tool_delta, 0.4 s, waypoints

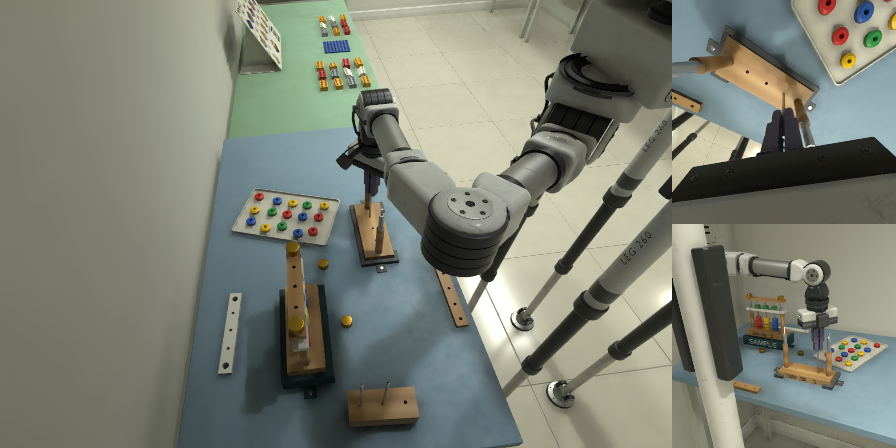R 66 601 646, 0 100 1, -79 0 61, 4. Base. Camera 1521, -3 75 67, 100 4 0

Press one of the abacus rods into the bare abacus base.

R500500510500500500496 B500500500
